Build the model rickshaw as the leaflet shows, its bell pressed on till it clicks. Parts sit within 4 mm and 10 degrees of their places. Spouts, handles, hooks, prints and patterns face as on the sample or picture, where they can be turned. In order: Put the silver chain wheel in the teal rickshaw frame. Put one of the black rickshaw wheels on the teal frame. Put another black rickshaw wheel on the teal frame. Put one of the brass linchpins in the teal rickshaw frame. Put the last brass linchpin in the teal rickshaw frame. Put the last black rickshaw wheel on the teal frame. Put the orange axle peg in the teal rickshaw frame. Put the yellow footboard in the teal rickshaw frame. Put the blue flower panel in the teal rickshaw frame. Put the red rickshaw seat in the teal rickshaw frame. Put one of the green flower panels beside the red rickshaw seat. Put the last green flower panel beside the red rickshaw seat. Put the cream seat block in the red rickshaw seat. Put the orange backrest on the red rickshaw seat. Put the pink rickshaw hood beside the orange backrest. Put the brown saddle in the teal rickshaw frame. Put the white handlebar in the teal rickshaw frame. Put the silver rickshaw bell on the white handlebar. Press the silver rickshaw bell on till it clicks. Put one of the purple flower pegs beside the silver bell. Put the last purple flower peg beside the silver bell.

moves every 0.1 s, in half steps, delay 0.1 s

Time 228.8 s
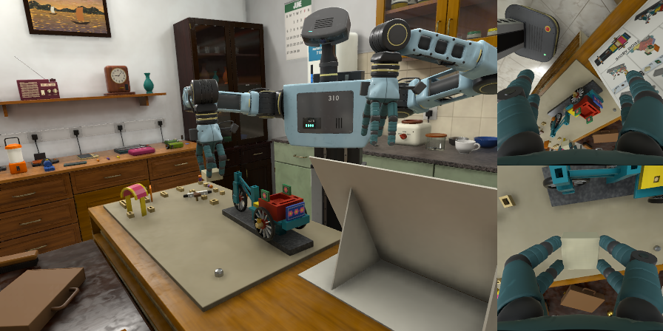C513 R474550473501600499544499410043t519471631i519530631m481530631r481470631e454503547 L577527440492600501482500402111t519566631i519434631m481434631r481566631e654494454

R636470475502492500500
R639488460502492498500
R633504443502492498500
R623514429500492498500
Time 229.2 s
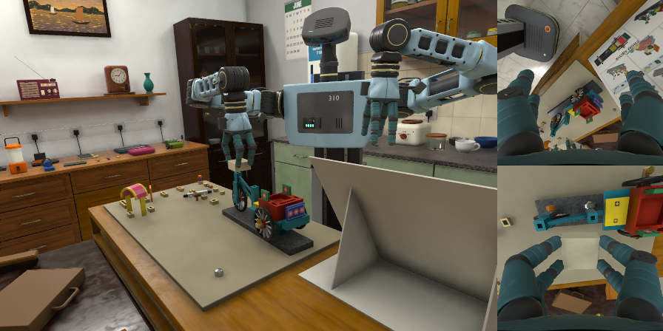C513 R495544468501600500548500412043t519471631i519530631m481530631r481470631e459498538 L577527440492600501482500402111t519566631i519434631m481434631r481566631e654494454

R606524416500492498500e576500399
R588532407500492498500
R568536409498492498500
R551540419498494498500
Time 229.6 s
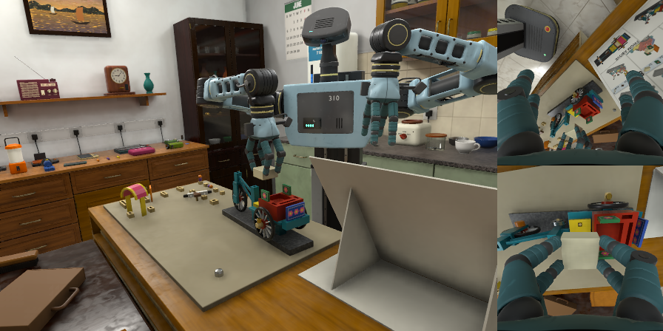C513 R512548455501600502552501414043t519471631i519530631m481530631r481470631e470498521 L578527440492600501482500402111t519566631i519434631m481434631r481566631e654494454

R533544440
R519544464
R507534484498498500500
hold
